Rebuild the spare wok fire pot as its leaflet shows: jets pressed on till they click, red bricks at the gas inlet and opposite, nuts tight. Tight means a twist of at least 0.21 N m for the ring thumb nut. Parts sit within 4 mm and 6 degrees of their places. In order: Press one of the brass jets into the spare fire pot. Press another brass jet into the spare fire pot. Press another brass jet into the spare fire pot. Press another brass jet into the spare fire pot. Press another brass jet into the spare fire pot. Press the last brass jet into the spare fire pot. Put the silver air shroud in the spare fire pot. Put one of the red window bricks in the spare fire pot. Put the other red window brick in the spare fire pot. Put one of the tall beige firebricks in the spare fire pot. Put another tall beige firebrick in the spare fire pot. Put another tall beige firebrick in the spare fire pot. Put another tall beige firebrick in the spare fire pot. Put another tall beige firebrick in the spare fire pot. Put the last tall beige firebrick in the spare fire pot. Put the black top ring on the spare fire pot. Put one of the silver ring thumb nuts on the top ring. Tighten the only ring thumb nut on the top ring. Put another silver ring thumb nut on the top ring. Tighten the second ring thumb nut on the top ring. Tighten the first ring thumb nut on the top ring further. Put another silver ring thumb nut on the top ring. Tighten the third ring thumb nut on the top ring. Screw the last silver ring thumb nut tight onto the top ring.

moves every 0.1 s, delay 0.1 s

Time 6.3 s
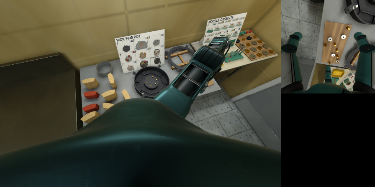C567 R603647338500600500498500600148t500416653i573542653m427542653e561569309

hold
R498503505502496501500t500506500i495497500m505497500
R496508512504490503500t500512500i490494500m510494500
R491514522508481505500t500511500i490494500m510494500
R487520530511472506500t500509500i491495500m509495500
R487518530510471506500t500506500i491495500m509495500e488532500
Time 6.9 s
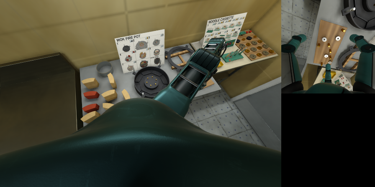C567 R601650343495600505484494599130t500427653i563537653m437537653e559572309

R489515521507476504500t500505500i491495500m509495500e487549496
R491511514505481502500t500505500i491495500m509495500
R492508512505483502500t500507500i491495500m509495500
R491510513505481502500t500508500i490494500m510494500
R487513515506473501500t500508500i490494500m510494500
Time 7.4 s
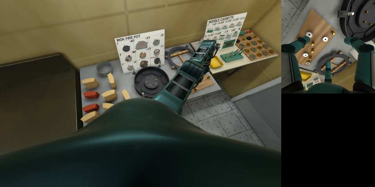C567 R594658354483598514444479580100t500438653i549528653m451528653e554587309

R483515516507466500500t500508500i490494500m510494500
R482516513506463499500t500508500i490494500m510494500
R484513510505462497500t500508500i489494500m511494500
R485512506504462494500t500510500i489494500m511494500
R486511503503462492500t500512500i489493500m511494500
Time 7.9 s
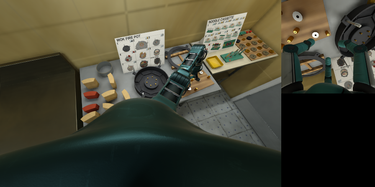C567 R586665361477597510408475529067t500451653i533519653m467519653e547602306

R488509500502463490500t500512500i493496500m507496500
R491506499501464489500t500513499i495497499m505497499
R493504497500468488500t500513499i496498499m504498499
R495502497499473488500t500505498i492496497m508496497
R497501498499481490500t500499500i499500500m501500500
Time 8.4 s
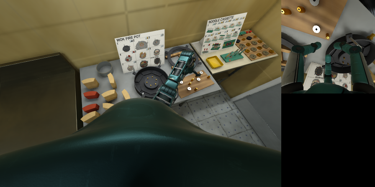C567 R581668360492600501405493468038t500471652i523513652m477513652e537618299

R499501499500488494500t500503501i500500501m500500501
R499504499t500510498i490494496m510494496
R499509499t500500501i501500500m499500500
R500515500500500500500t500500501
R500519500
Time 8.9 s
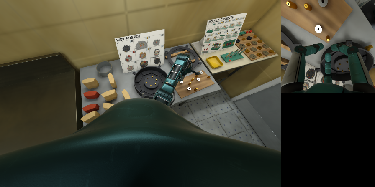C567 R581671360500600500411500454028t500474652i518510651m482510651e533623295

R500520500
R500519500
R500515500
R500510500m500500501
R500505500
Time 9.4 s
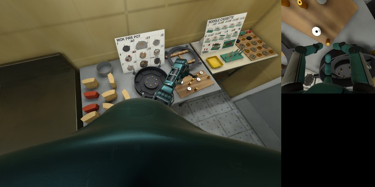C567 R581680360500600500411500454034t500474653i522512652m478513652e533624294

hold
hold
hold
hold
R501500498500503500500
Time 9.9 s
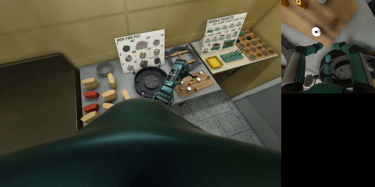C567 R581681360500600500411500454034t500474653i522512652m478513653e533624294

R503500495500507500500
R506499493500511500500
R507499491500515500500
R508499490500516500500
R508500490500516500500
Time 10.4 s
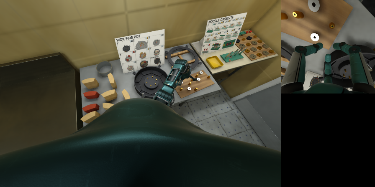C567 R583681357500600500404500471034t500474653i522512652m478513653e533624294

R507500492500513500500
R505500494500509500500
R502503497499505500500
R500507499
R499514500
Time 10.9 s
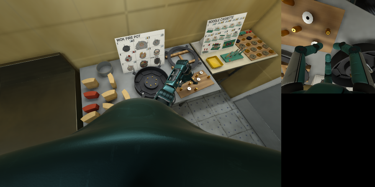C567 R586682353500600500401500488034t500474653i522513652m478513653e534623295

R500520500
R500521500
R500519500t500504500i499499501m503498500
R500514500t500509500i494496501m508495500
R500509500t500506499i491495500m505497499
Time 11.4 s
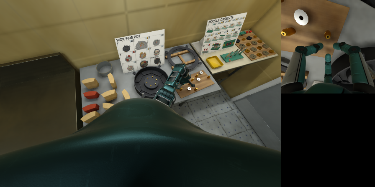C567 R586691353500600499401500488031t500477653i521512653m480512653e535622296

Rt500506500i495497500m505497500
R500501500t500502500i497498500m502499500
Rt500508497i491495495m510494495
Rt500502500i498499500m502499500
R500495500t500506497i493496496m507496496
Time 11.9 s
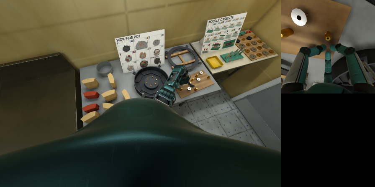C567 R586693353500600500401500488008t500487651i511506651m489506651e535621296

R500489500t500512494i486492491m514492491
R499479500t500498501i502501502m498501502
R499470500
R500459500
R500453500t500498501
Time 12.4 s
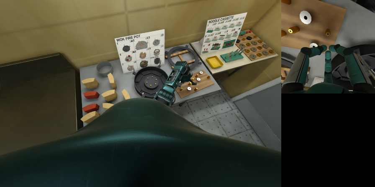C567 R586683353500600500401500488009t500487652i511506652m489506652e534623295

R498451500
R494454500500499500500
R486464501500497500500
R477477502499496500500
R466492503499495501500
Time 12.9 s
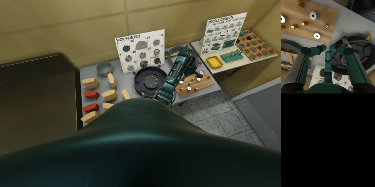C567 R582661354501600501401501485011t500486652i512507653m488507653e533622296

R457503504500494501500
R451511504500493501500
R449514504500492500500
R449516504499492500500
R449517504500492500500
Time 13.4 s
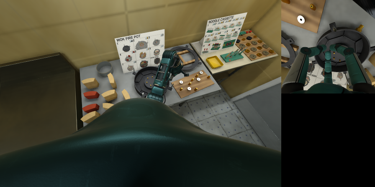C567 R559664356500600500404501473011t500486652i512507653m488507653e522628293

R448516505500492501500
R448516505500492501500
R449516505500492500500
R452515504500492500500
R458513503500493501500
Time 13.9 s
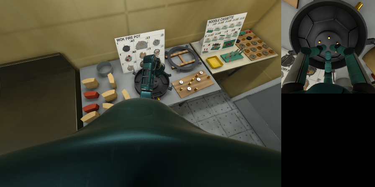C567 R532672358501600500409501459011t500486652i512507653m488507653e510633288

R466510503500495501500
R476508502500497501500
R485505501500498500500
R493502500
hold
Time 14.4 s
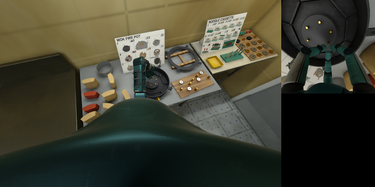C567 R518676359500600500412500453011t500486652i512507653m488507653e504635287

R500500500
hold
hold
hold
hold
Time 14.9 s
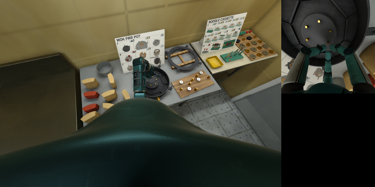C567 R518676359500600500412500453011t500486652i512507653m488507653e503635287

R500494500
R501488500
R506481499
R512476497500501500500t500498500i503501500m497501500
R523474496500503500500t500492500i507504500m493504500
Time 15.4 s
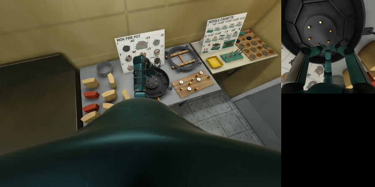C567 R519672359500600500412500453011t500486652i512507653m488507653e504634287

R534477494500505500500t500489500i510505500m490505500
R545484492499507500500t500492500
R552489490499508500500
R556492490500508500500
R558493489500508500500
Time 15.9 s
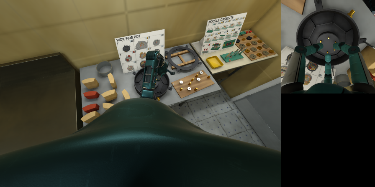C567 R540661355500600500407500463033t500475652i522512653m478512653e512632290

R558494489500508500500
R558494489500508500500
R557494490500508499500
R557494489500508499500
R553497490500508499500
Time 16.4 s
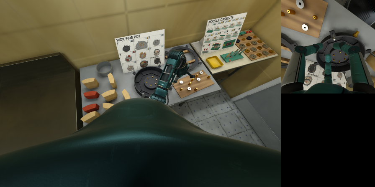C567 R571658349499600500403499477034t500475652i522513653m478513653e526629291

R549501491500507499500
R538510493500505499500
R528520495500504500500
R516531497
R507538498501501499500
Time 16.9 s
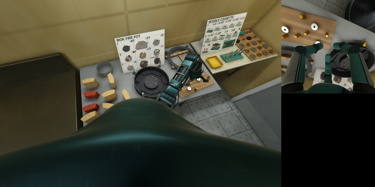C567 R591663345499600499401499487034t500475652i522513653m478513653e537623292

R501538499
R500532500
R500523500
R499516500
hold
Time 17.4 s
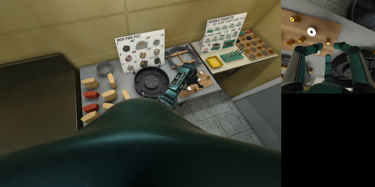C567 R592679345500600500401500487034t500475652i522513653m478513653e536625290

R500502500
hold
hold
hold
R500503500
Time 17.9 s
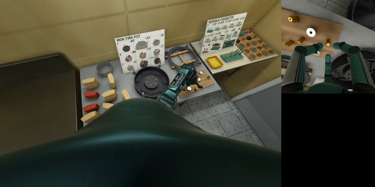C567 R592681345500600500401500487034t500475652i522513653m478513653e536626289

R500508500
R499515500499500500500
R500519500
R500521501
R500520500t500503500i497498500m503498500
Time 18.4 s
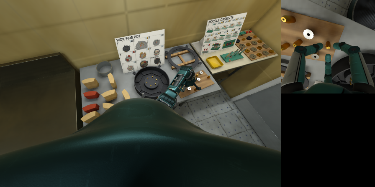C567 R592687345500600499401500487034t500475652i522513653m478513653e536625290

R500514500t500508500i492495500m508495500
R500508500t500503499i496498498m504498498
Rt500512495i484491492m516491492
Rt500504500i496498500m504498500
R500500500t500501502i504502502m498501502
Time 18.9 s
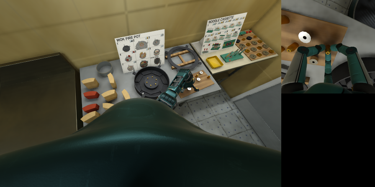C567 R592693345500600499401500487014t500484650i513507650m487507650e537625290

R500499500t500505497i491495495m509495495
R500495500t500517490i477487484m523487483
R500488500t500518489i476486483m523486483
R500477500t500516491i479488486m521488486
R500467500t500516490i479488485m521488485
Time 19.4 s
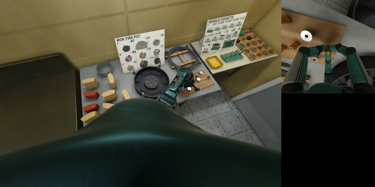C567 R592689345500600500401500487012t500485650i512507650m488507650e536625290

R500456500t500517490i478487484m522487485
R499449500t500519488i475485481m525485481
R496449501t500522487i472484478m528484478
R490454502500498501500t500523485i471483476m528483476
R480464504500496501500m528483477
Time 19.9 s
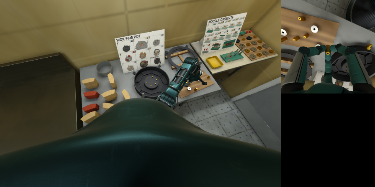C567 R592668345500600500401500487011t500485650i512507650m488507650e537625291

R471475506499494500500m528483477
R460490507499492500500
R451499509500490500500
R445505510500489501500
R444507511500488501500
